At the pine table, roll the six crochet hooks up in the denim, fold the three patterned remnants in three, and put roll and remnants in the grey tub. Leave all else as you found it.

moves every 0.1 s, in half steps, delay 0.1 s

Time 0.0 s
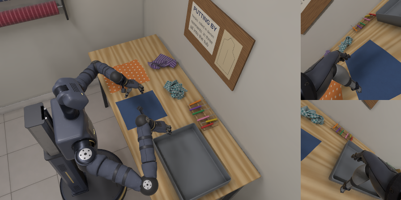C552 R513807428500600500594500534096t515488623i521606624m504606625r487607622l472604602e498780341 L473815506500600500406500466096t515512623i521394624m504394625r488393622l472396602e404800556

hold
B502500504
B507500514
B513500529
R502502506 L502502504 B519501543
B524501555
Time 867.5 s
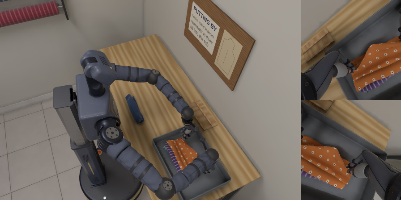C552 R570831385447585493580552530000t513544625i522550626m502548626r487547622l473549609e515761332 L553831431456585471420448470000t512454624i521451625m502452626r487453622l472451609e505767502

R488480492501498491500 L484476502503500492500
R485474491502498488500 L479470502505500491500
R486470493504500490500 L479466502507500491500
R488470492502500490500 L484466502507500491500
R491470495502498490500 L488466503505500491500
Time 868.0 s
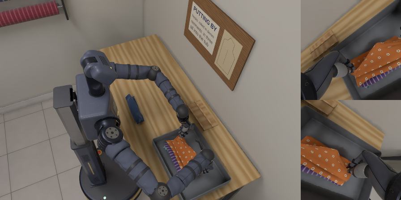C552 R567825383455589495584544532000t513544625i522550626m502548626r487547622l473549609e510759325 L549823432463589474416456468000t512454624i521451625m502452626r487453622l472451609e505763506

R494468496502498490500 L493466503504500490500
R497468497504500490500 L494464502504500490500
R497468497504500490500 L494464502503500492500
R498466496503500492500e485482485 L494462502503500492500
R499466498503500492500 L494464502504500490500
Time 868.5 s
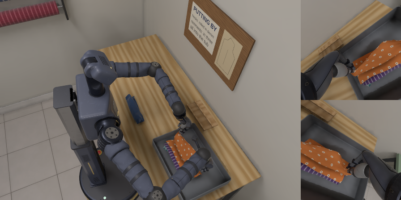C552 R566816382464593497587535534000t513544625i522550626m502548626r487547622l473549609e505756320 L547814433471593478413464466000t512454624i521451625m502452626r487453622l472451609e505758509

R499466498504500490500 L496464502504500490500e503468503
R497466499504500490500 L496464502505500491500
R497464497504500490500 L498462501505500491500
R499464498503500492500 L497462499502500490500
R499466498503500492500 L498464501502500490500
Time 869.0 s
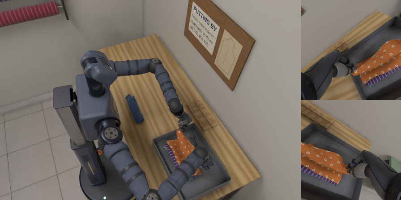C552 R566806381473596500590525535000t513544625i522550626m502548626r487547622l473549609e500752316 L547803433481596481410475465000t512454624i521451625m502452626r487453622l472451609e506750510

R500466500504500490500 L499464503505500491500
R500464500504500490500 L501462502505500491500
R500466500503500492500 L499464498502500490500
R500472500502500495500 L499470498503500492500
R500480500502500495500 L501480502502500495500
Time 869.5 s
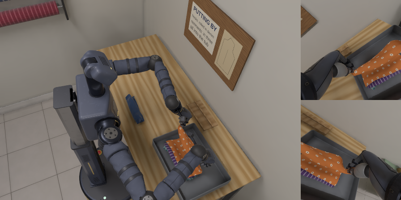C552 R567798382480598503592517535000t513544625i522550626m502548626r487547622l473549609e497750314 L547794433488598484408483464000t512454624i521451625m502452626r487453622l472451609e506745510

R500488500 L501490502
hold
hold
hold
hold
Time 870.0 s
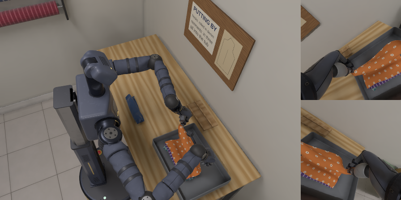C552 R567796382482598504592515536000t513544625i522550626m502548626r487547622l473549609e497750313 L547792434490598485408485464000t512454624i521451625m502452626r487453622l472451609e506743510

hold
hold
hold
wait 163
R493502499 L493500499
R487504495 L485502495
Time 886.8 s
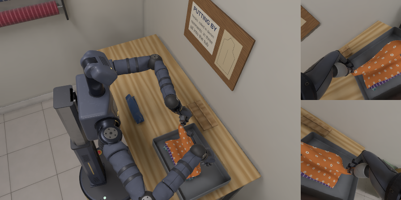C552 R567796382482598504592515536000t513544625i522550626m502549626r487547622l473549609e497750313 L547792434490598485408485464000t512454624i521451625m502452626r487453622l472451609e506743510

R479506491501500497500 L477506492501500497500
R472508490 L473508492
R471510488 L470510491
R472512490 L473512492e501502497
R474514494 L475516491501500502500e501502493
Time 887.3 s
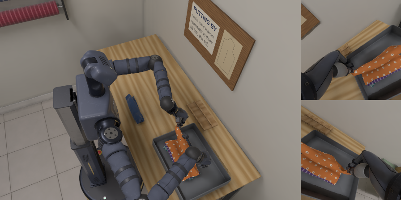C552 R560798379483599504592514536000t513544625i522550626m502549626r487547622l473549609e490749309 L540794431491598485408486464000t512454624i521451625m502452626r487453622l472451609e506744509

R475516493499500503500 L475518491e501506497
R476520490 L475520493499500503500
R476520490499500503500 L477520492499500503500
R478522494499500503500 L477522492499500503500
R480522493499500503500 L480522493499500503500
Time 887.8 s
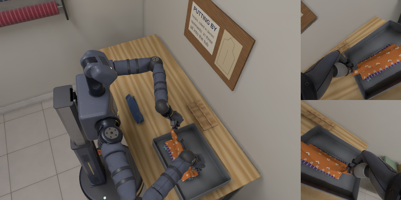C552 R554803377482598504592516536000t513544625i522550626m502549626r487547622l473549609e486748308 L534799429489598485408484464000t512454624i521451625m502451626r487453622l472451609e507747508

R480524493498500505500 L480524493498500505500
R480524493499500507500 L480524493497500508500
R482526494499500507500 L482524494497500508500
R482526494497500508500 L483526496498500505500
R488528496497500508500 L487528495499500507500
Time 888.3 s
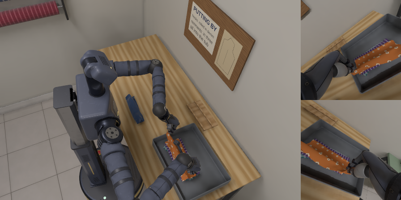C552 R549809375477597502591521535000t513544625i522550626m502549626r487547622l473549609e483748307 L529806427484597483409479464000t512454624i521450625m502451627r487453622l472451609e507751507

R490528498497500508500 L490530496497500508500
R495530498497500508500 L495530498495500509500
R497530499495500509500 L498530501496500510500e497516508
R498526501495500509500 L498526501496500510500
R498518501497500508500 L498518501
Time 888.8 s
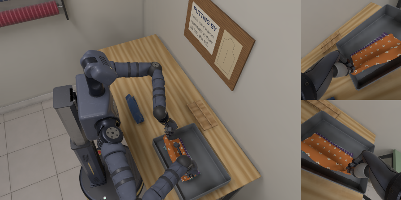C552 R546817374469595499589529535000t513544625i522550626m502549626r487547622l473549609e486750308 L526814426477595480411471465000t512454624i521450625m502451627r487453622l472451609e506757508

R500510500 L500508500499500503500
R500502500
hold
hold
hold
hold
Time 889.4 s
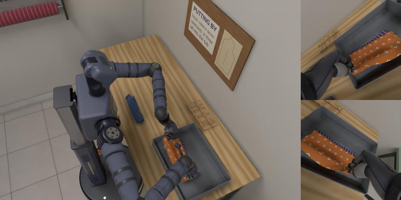C552 R546820374466594498588533534000t513544625i522550626m502549626r487547622l473549609e487751308 L526816426474594479412468465000t512454624i521450625m502451627r487453622l472451609e506758508

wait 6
R503502503499500503500 L505504502499502503500
R508506503498500505500 L510508504498502505500
R515510505497502508500 L518512506497500508500
R518512508498502510500 L522514506496500510500
R518514508496502510500e531506517 L523514508496502510500
